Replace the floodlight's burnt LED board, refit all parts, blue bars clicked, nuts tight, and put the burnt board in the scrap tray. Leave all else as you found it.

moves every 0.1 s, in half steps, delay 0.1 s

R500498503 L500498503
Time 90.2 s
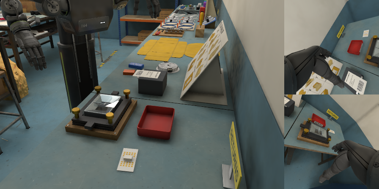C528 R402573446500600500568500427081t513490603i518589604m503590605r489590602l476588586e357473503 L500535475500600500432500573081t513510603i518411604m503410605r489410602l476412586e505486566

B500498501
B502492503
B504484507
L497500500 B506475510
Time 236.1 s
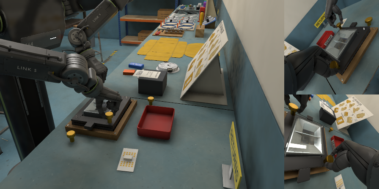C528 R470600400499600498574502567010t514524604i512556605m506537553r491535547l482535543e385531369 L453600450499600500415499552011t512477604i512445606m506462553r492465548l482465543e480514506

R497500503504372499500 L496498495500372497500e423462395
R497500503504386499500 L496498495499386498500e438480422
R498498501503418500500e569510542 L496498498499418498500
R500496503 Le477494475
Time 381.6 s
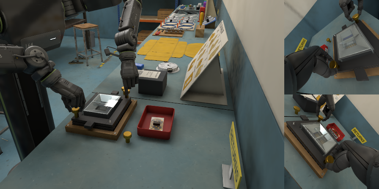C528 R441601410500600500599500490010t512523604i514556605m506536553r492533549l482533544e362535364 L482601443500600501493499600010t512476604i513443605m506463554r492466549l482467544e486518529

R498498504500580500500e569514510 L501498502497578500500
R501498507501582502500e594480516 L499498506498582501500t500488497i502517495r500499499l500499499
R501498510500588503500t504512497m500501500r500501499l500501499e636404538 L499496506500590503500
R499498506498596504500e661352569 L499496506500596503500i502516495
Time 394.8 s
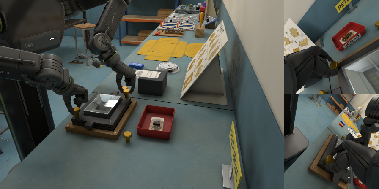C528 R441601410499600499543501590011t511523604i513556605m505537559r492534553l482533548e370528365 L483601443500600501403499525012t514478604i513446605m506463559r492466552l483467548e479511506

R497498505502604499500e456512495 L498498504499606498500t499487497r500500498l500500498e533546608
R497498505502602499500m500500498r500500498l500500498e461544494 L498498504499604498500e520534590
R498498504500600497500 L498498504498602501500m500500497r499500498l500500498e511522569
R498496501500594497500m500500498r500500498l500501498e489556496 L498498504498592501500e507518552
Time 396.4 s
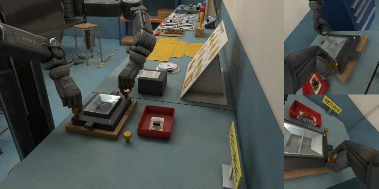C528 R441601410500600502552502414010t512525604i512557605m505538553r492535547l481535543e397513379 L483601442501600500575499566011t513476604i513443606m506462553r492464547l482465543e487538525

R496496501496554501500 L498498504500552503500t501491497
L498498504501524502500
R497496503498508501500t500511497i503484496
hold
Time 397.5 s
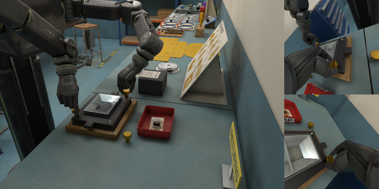C528 R441601410500600500523500403011t515523604i514556606m505538553r491536547l481535543e404509385 L483601442500600499591500541011t512476604i513444606m506462553r492464547l482465543e486540519

Rt499510497i501486495 Li501516495
R498498504500496500500t499505499i500493498 L499498506500494500500t501496499i501507498
R498498504500488500500t500499500i500501500e499488506 L499498506501486502500t499500500i501500500
R497498503500462500500 L501498504501462502500t500501500i501499500
R497498503498432501500t500498500i501501500e470476489 L501498504501432502500t500502500i500499500
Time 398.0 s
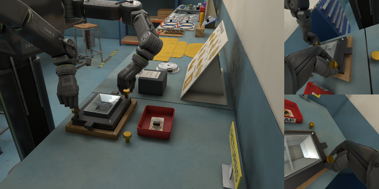C528 R441601410500600500530500405013t515522604i513558606m505538553r491536547l481535543e403507386 L483601443500600500588500547013t512477604i513441606m506462553r492464547l482465543e487539521

R497498503500400500500t500498500i501501500e436492457 L500498503500398500500t500503500i500499500e506468570
R498498504500376500500t500496500i501503500e395524424 L500498503502376499500t500504500i500498500
R498498501500378500500t499495500i499505500m500499504r500499503l501498502e373550410 L498498501500376500500t500505500i500496499m500501504r500500503l500501503
R497498500499394498500i499503499m500499506l500499502e378560422 L496498498497394503500m500500505r500501503
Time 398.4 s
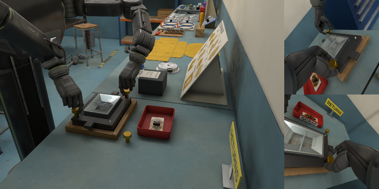C528 R441601410499600501574501433017t514520604i514561606m505538553r491536547l481535543e395506380 L483601443502600501552498585018t512480604i513438606m506462553r492464547l481465543e488535529

R497498497500412497500t499497500m500499506r500498506l500499504e389554442 L494496499497410503500i499499499m500500505r500500504l501502505
R499498498500420497500i499500500m500500505r500499503l500499502e406546459 L494496502497420503500i499500500m499500505r500501504l500500503e486422477
R499498498500416497500t499499500l501498503e415538470 L494498505500418503500i500501500m499501504r500500503e496482498
R497500500500408500500m500500502r500500502l501499503e431524480 L494498502498408501500i500501500m500501504l500500501e507538515
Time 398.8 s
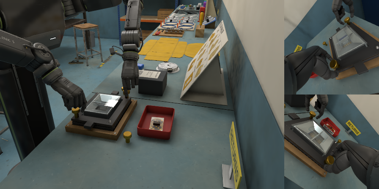C528 R441601410499600500598501480021t513516604i513563605m505536561r491534552l481533547e376515369 L483601443500600501501499600021t512483604i512436605m505463559r492465552l482466548e486519530

R500498500502404499500l501500503e458500493 L500498500497402500500r500500502
R501498502502410499500m500500501e491474505 L506494498495406497500m500500501l500500501
R502496499502420496500r500500502e508470509 L506494498496418498500l500500501
R502496499500428497500e514482507 L502496499499426498500r500501501
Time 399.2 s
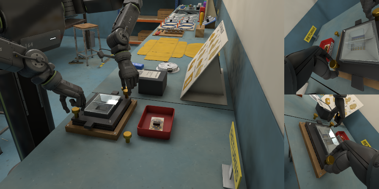C528 R441601410498600500594502533021t513516604i512563606m505536562r491534554l482533550e367516367 L483601443500600501450499587021t512483604i513437605m505464562r492465554l481466549e487525531

R504498499500430497500e499528493 L500498500500428500500l501501501
R504500502499418498500e490578482 L498500501500416500500e493500433
R500498503500400500500e495604481 L498500501500400500500e483470405
R494498502502382499500 L497500500502384499500e467442376
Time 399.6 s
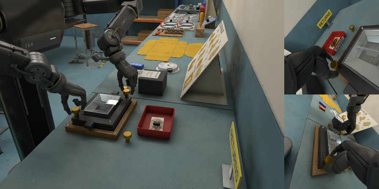C528 R442601410499600498572502569021t513516604i512562605m505536562r491534555l482533550e368518367 L483601443499600500417499556021t512483604i513437605m505464562r492466555l482467550e487528525

R494498502503368500500 L497498500502370499500e448426356
R497498505504368499500 L498498501503370497500e435428359
R499496506503380500500 L500496503502380499500e432440377
R499498506502410499500e572506521 L501496504502410499500e444462411
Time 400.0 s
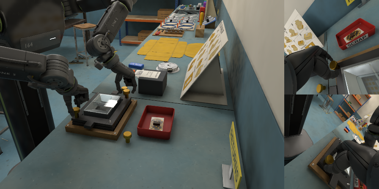C528 R441601409500600500508500600021t513516604i513563606m505536562r491534555l482533550e374530366 L483601443499600500401499488021t512483604i513437605m505464562r492466555l482467550e480518504

R498498504500448500500 L500494503500448497500
R498498504
L498498501500494500500
hold
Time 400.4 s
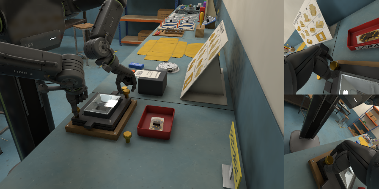C528 R441601410500600500477500597021t513516604i512563606m505536562r491534555l482533550e383531368 L483601443500600500409500459021t512483604i513437605m505464562r492466555l482467550e473512493

L500500503
Rt500502500i500496500 Lt501499500i500502500
R500500503500502500500t500505500i500494500 L500500503500504500500t501496500i500505500e495496494
R500500503500506500500i500494500 L500500503500508500500e493490495
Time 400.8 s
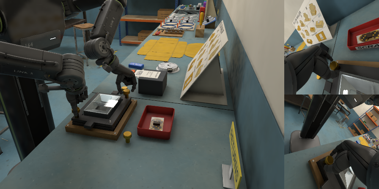C528 R441601410500600500477500597019t513517604i513561606m505536562r491534555l482533550e383531368 L483601443500600500409500458020t512483604i513438605m505464562r492466555l482467550e473512493

Rt500504500i500494500 Li500504500
Rt499504500i500494500 Lt500502500i500504500
R497498503500504500500 L500498503500504500500i500504500
R500498503500512500500t501504499i501493498 L500498503500512500500i500504500
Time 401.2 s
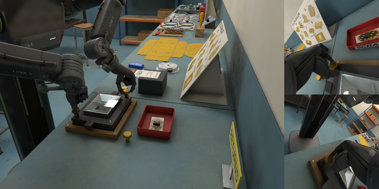C528 R441601410500600500479500598013t512521604i512556606m505536562r491534555l482533550e383531368 L483601443500600500408500461016t513482604i513443605m505464562r492466555l482467550e472511492

R498498501500540500500t501510497i502488496m500500498r500500498l500500498 L500498503500540500500i500505500
R498498501499574498500t502515496i503484494m500500497e446492485 L498498501500572500500i500505500
R498498501497608500500i502485495r500500497l501500498 L497500503500606500500t500497500i500503499e541502578
R498498501500626500500m500500497l501500498 L496498501498626501500t500492499i501507497m500500499r500500499l500500499e558526610
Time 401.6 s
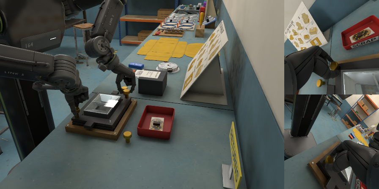C528 R441601410500600500505500600011t512522604i513554605m505537560r491534554l482533548e378531367 L483601443500600501401500486016t513483604i513446606m505464562r492466555l482467550e473509495

R498498501500626500500m500500497r500500498e426476489 L497498503498626501500t501487498i502512496m500500497r500500497l500500498e566550630
R498498501502618499500r500500498l500500498 L498498501497618500500t501487497i502515495l501500498e555554629
R497498503502608499500m500500497r500500498l500500498e455490496 L498498501497608500500t501488497i503516495m500500497l501500498e538544611
R497498505503604497500e459522495 L498498501497604500500m500500497r500500498l501500498e525536596
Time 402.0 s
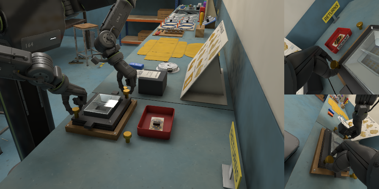C528 R441601410499600498569502572011t512522604i513555605m506537557r492534551l482533546e366526365 L483601443499600501416499554011t513478604i513446605m505464560r492466553l483467548e483514513

R497498505502602499500m500500498r500501498l500501498e465554493 L497498503497602500500r500500498l500500498e515528581
R497498503500598497500t504513496m500500498r500501498 L497498503499598498500m500500497r500500498l500500498e509518560
R498496501500588497500 L497498503498586501500r500500498l500500498e504506539
R497496503499578496500 L495498504498576501500
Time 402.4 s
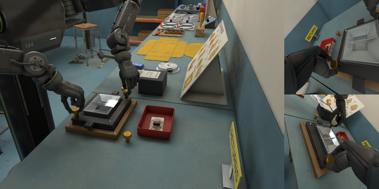C528 R441601410498600500597502524011t510523604i512555605m506537554r492534549l482534544e360531364 L483601443500600501460499591011t513477604i513445605m505463556r492467551l482467545e486519528

R498496504500570497500t505512497m500501499r500501499l500501499 L495498504498568501500t500491498m500500498r500499498l500499498
R498496504499568498500 L498498504498566501500e494478484
R498496504499572498500e552510503 L500498503500568500500
R498498504499576498500 L498498504498572501500t502491498m500499499r499499499l500499499
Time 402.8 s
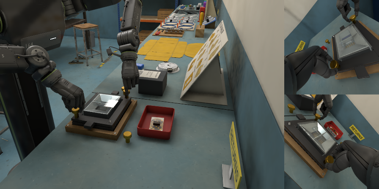C528 R441601409500600501598500483011t513522604i512555605m506538553r492535548l482535543e363536364 L483601442500600501499499600011t512477604i513444606m505463554r492466548l482466543e485515528

R498498507498580501500e580498512 L497498505498578501500
R498498510501582502500e607450525 L498498507500582503500e508578519
R498498510500586503500e640386550 L497498505500588503500e504580483
R498498507498592501500e656352578 L497498505500594503500r500499499
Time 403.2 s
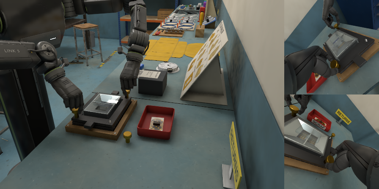C528 R441601410500600502581501441011t512523604i512556606m506538553r492535548l482535543e374535366 L483601442501600501542499591011t513477604i513444606m505462553r491465548l482465543e487528531

R497498503496596501500e646360597 L496498508500596503500
R498496501496598501500e623392603 L496498508500596503500
R497496503497584503500e589430585 L496498508500582503500t500492498
R497496503497554503500 L497498505500552503500
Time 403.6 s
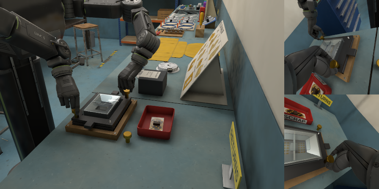C528 R441601410501600501539501408010t513524604i512557606m506538553r492535548l482535543e398513379 L483601442501600500583499555011t512476604i513443606m505462553r491464547l482465543e487537524

L498498507501524502500t502492498
R498498504
Lt503492498
Rt500510497r500501499
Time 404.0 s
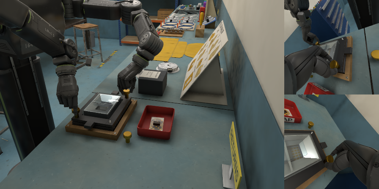C528 R441601410500600500523500403011t515524604i512556606m506538553r492535548l482535543e404509385 L483601442500600499591500541011t511476604i513444606m505462553r491464547l482465543e486539519

L498498504500500500500
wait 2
L499498506
Ri502485495 Li502516495
R499498506500496500500t500504499i501493498 L501498507501494502500t501496499i501507498
R499498506500488500500t500499500i500501500e498488504 L499498508501488502500t500501500i500499500
R498498504500462500500i500501500 L499498508501462502500
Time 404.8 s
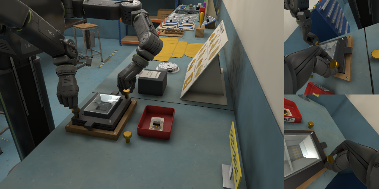C528 R441601410500600500525500403012t514523604i512558606m506538553r492536547l482535543e404508386 L483601442501600499590500543012t512477604i513442606m505462553r491464547l482465543e487539519

R500498503500432500500t500498500i500501500e469476487 L498498507501432502500t500502500i500499500e507484552
R498498501500400500500t500497500i500501500e436490457 L499498506501398502500t500503500i500499500
R497498503500378500500t500496500i500503500e395522424 L500498503501376502500t500505500i501498500
R496498501500380500500t499495500i500505499m500499504r500499504l501498502e375548412 L500498500498380501500i500496499m500501504r500500503l500500502
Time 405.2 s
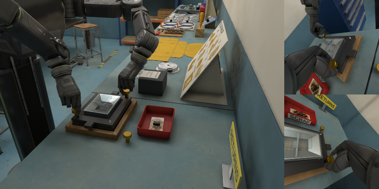C528 R441601410500600500560500420015t514521604i512560606m506538553r492536547l482535543e400506383 L483601443501600501567499574016t512479604i513439606m505462553r491464547l482465543e487537526

R497498500499400498500i501503500m500498506r500499503l501498503e382556424 L497498497497398503500t501504501m500500505r500501503l500501503
R499498498500420497500m500499506r500498506l500499505e400550445 L496496498497418503500m500500505r500502506l500502505
R500498500500430497500t499499501m500500505r500500503l500499503e415542461 L496496501498430501500i500501500m500500505r500501503l500501503e482402463
R500498500500430497500m500501504r500500503e422536469 L494498505501432502500i500501500m500501504r500500503e487440475
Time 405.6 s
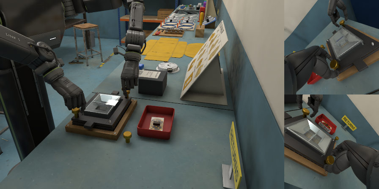C528 R441601410499600500596501471021t513516604i513563606m506536560r492534552l482533547e377515369 L483601443501600500510499599022t512484605i513436605m505463559r492466552l482467547e486518529

R497498500502420499500r500500502l500500501e430528478 L493500504501422502500r500500502l501500501e501508504
R497500500500412500500l500500501e444514486 L497500503498410501500l501500501e511554519
R498498501500408500500l500500501e473488499 L504496499496404498500m500500501r500500502l500500501
R501498502502416499500r500500501l501500501e497472505 L507494499495412497500l500500501
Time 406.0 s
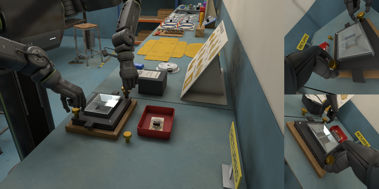C528 R441601410499600500599501512021t513516605i513563606m506537562r492534554l482533548e369518367 L482602443499600502471498596021t513484605i513437605m505464562r492466554l482467548e486519529

R500496500500424497500l501500501e509472508 L503494497497422497500r500500501l500500501
R502498499500430497500e511492504 L500498500499428498500l500500501
R503498500499428498500i500501500l500500501e497540490 L498498501500426500500
R503500503499412498500e490590482 L497500503500412500500l501500501e493502433
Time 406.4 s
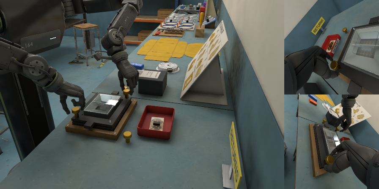C528 R441601409499600499582501558020t513516605i513562606m506537562r492534555l482533550e368515367 L483601443500600500427500569021t513484605i513437605m505464562r492466555l482467549e487526525

R498500504500394500500 L497500500500396500500e481474402
R494500502503376500500 L497500500500380500500e462444373
R495500504503366500500 L500498500502368499500e443430357
R497498505503370500500 L500496503502372499500e433436363
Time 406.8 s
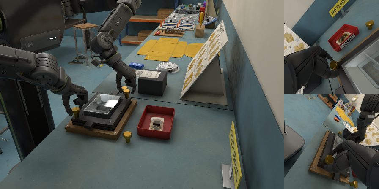C528 R441601409500600498530502595021t513516605i512563606m506537562r492534555l482533550e372529366 L483602443499600500401499511021t513484605i513437605m505464562r492466555l482467550e482519508

R499496506503386500500 L500496503502386499500e432448385
R499496506503420500500 L500496503502422499500
L498496501502456499500e470484457
R498498504500484500500 L498496501
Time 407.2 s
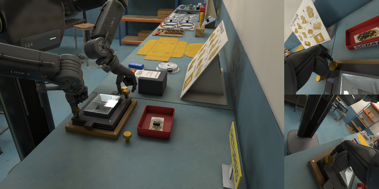C528 R441601410500600501480499598021t513516605i512563606m506537562r492534555l482533550e381531368 L483601443500600500408500462021t512484605i513437605m505464562r492466555l482467550e474513494

hold
L498498501500500500500
hold
Rt500506500i500495500 L500500503500502500500t500495500i500504500
R500498503500506500500i500494500 L498500504500506500500
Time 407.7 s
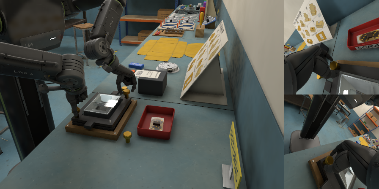C528 R441601410500600501476499597021t513516605i512563606m506537562r492534555l482533550e383531368 L483601443500600500409500458021t513484605i513437605m505464562r492466555l482467550e473512492

R498500501500508500500t500506500i500494500 L498500504500508500500t500494500i500504500
Rt500501500i500494500 Lt500497500i500504500
Ri500494500 Lt500500499i500504500
R500498503498504501500t500503499i500497499 L500498503499504498500i500504500
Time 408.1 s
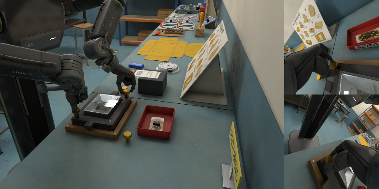C528 R441601410500600501479499598013t512521605i512557606m506537562r492534555l482533550e382532368 L482601443500600501408500461015t513479605i513442605m505464562r492466555l482467550e473512493

R500498503498518501500t501510497i501492497m500500499r500500499l500500499 L501498502499518498500i500504500
R498498501499550498500t501516496i502487496m500500497r500500497l500500498e465492490 L501498502500550500500t500498500i500501500
R498498501499584498500t502517495i503485495l501500498 L500500503500584500500t501492499i501506498m500500499r500500499l500500499e524486550
R498498501499614498500m500500497l501500498 L498500504498614501500t501486497i501511497m500500497r500500497l500500498e547508591
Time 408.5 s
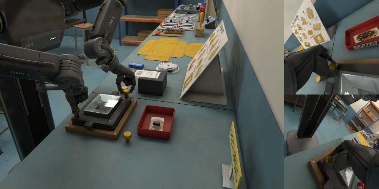C528 R441601410500600500489500599011t512522604i512555605m506537561r492534554l482533549e380531368 L483601443500600500404500471014t513481604i513445606m505464562r492466555l482467550e473511494

R498498501500628500500i502484495m500500497r500500498l501501498 L497500505498628501500t501484496i502513496e556524614
R500498503500624500500t504514496r500500498e431474492 L498498504498624501500t499486496m500500497l501500498e558544626
R498498504502614499500m500500497r500500498l500500498e448476497 L498498504500616500500t498486496i502515495m500500497r500500498l501500498e546546618
R498498504502606499500e456500495 L498498504499608498500i502515495r500500498e535548611
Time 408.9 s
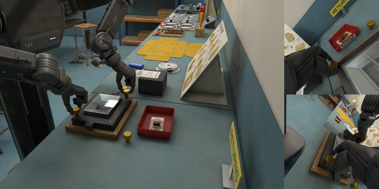C528 R441601409499600498560502580010t512524604i512556605m506537557r492534551l483533546e365526365 L483601443499600500410499544011t515478604i513445605m505464559r492466553l483467547e483515514

R497498505502602499500t502514496m500500498r500500498l500500498e461532494 L499498506499604498500m500500497r500500498l500500498e522532591
R498498504502602499500m500500498r499500498 L499498506497602500500e514526579
R498498501500598497500 L499498506498596501500t497487497m500500497r500500498l500500498e508518556
R498496501500588497500 L499498506498586501500
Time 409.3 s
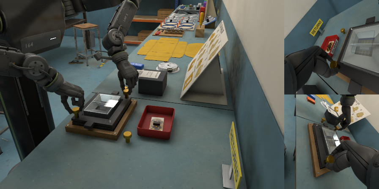C528 R441601410498600500592502540010t510524604i512556605m506537555r492534549l482533545e361530364 L483601443500600501445499583011t515477604i513445605m506464556r492466551l482467546e486519526

R498496501499578498500t505513496m500501499r500501499l500501499 L499500506498576501500
R498496501499572498500 L501500504498570501500t497489497m500499499r500499498l500499499e491464486
R498498501499572498500 L501498502499570498500e503512503
R498498501499576498500 L501498502499574498500e515576527
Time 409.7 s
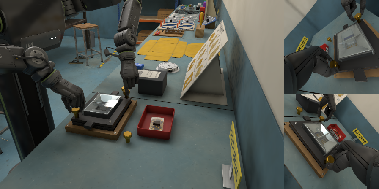C528 R441601410499600501600501493011t511524604i512556605m506538553r492535548l482534544e362535364 L482601443500600501489499599010t514475604i512443605m506463554r492466549l482467544e485516528

R498498501497580500500e571508511 L500498503497578500500e518616537
R498498504498584501500t505513496r500501499l500501499 L501498504500582503500
R498498507500588503500e626426536 L499498506500588503500t495489496m500499499r499499499l500499499
R498498504500592503500e656356568 L499498506500594503500
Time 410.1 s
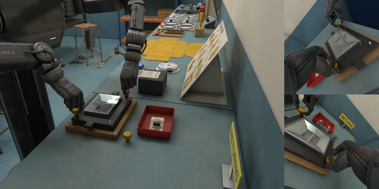C528 R441601410500600501587500451011t510524604i513556605m506538553r492535548l482535543e372537366 L483601443501600501532499595011t515476604i512444605m506463553r492465548l482466543e487529532

R496498498497596503500e661330593 L499498506497596503500
R493498495494598502500t504510498e635364603 L499498506497596503500
R491496495495594504500e603410596 L497498505498592501500t493491497r500499500e491522427
R489498496495568504500e566448567 L494498505501566502500t497493498
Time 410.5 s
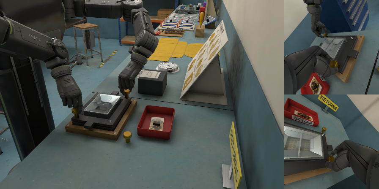C528 R442601411501600502551501414008t514527603i513556605m506538553r492536547l482535543e396515377 L483601443501600499575500566010t513474603i512441606m506462552r491465547l482465543e487539526

R489498499497538503500
Rt501512497 L495498504
R490498501
hold
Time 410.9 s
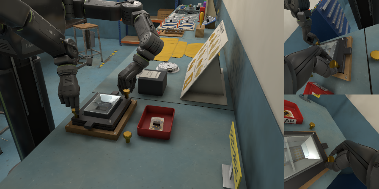C528 R442601410501600500524500403009t514525604i514555605m506538553r492536547l482535543e404508386 L483601443500600500591500542011t512475603i512442606m506462552r491464547l482465543e487540520

L497498505500502500500
hold
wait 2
Rt501506499i500492498e503496503 Lt499496499i502510498
R489496499t500501500i500499500e505488509 L495496504t500499500i500501500
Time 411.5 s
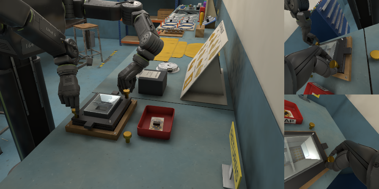C528 R442601410501600500523500403010t513524604i514556606m506538553r492536547l482535543e404508386 L483601443500600499591500541011t512475604i512442606m506462552r491464547l482465543e487540520

R490494501t500499500i500501500e506482513 L497494503t500501500i500499500
R493492501t500499500i500501500e504478515 L497490503t500502500i500499500
R496484501t499498500i500500499e501474517 L498484501t500502500i500498500
R500476500498498501500t499497500i500501500e496470514 L498476504500498500500t500502500i500497500
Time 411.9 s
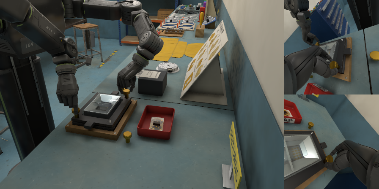C528 R441600410500600500523500403013t514523605i514559606m506538553r492536547l482535543e405506387 L483600443500600500591500541014t512477604i512440606m506462552r491464547l482465543e487539519

R513464494500486500500t499494500i500505500m500499503r500500502l500499503e482464507 L496466517500482500500t500505500m500501504r500502502l500501503
R533458486500470500500t499494500m500500505r500499503e472466497 L491458536502464499500t500505500m500501505r500501503
R556466474500450500500i499502500r500498506l501498505e464476485 L487466560502442499500t501505501i501500500m500500505r500502505l500502505
R576480466500432500500m499500505l500499503e460504468 L483480579500428500500m500500505r500500504
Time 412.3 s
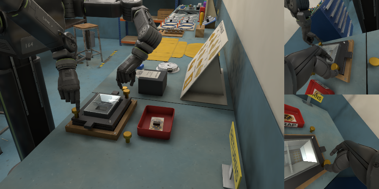C528 R445594408500600500536500407021t513517605i513563606m506538557r492535550l482534546e401499388 L482594448501600500583499556020t512482604i512437606m506463557r491465550l481466546e488535529

R589492460500420500500m499499504r500500503l500500502e454538445 L480494592498420501500m500500504r500500502l500500502
R593496456499416498500m500499504r500500502l500500501e451566432 L479500593498418501500m500501504r500500502l501500501
R595498452499414498500m500500502r500500502l500500501e450578430 L479508590500418503500l501500501
R594498450500414497500m500500501l500500501e456582441 L478520583500418503500r500500502l501500502
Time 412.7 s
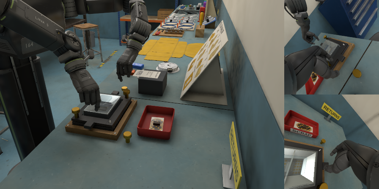C528 R459593402499600500570501429021t513516605i513563606m505537562r492534554l482533548e395503382 L480594461501600500554499584022t513484605i513437606m506463561r491466553l482467548e486531547

R594500450500414497500l500500501e470582455 L483542561500420503500
R592502452500414497500r500500501e484576469 L488558536500426503500r500500501l500500501
R591510453500414497500l501499501e512560490 L493552514498446501500
R585522455502416496500 L494534502498466501500r500501501
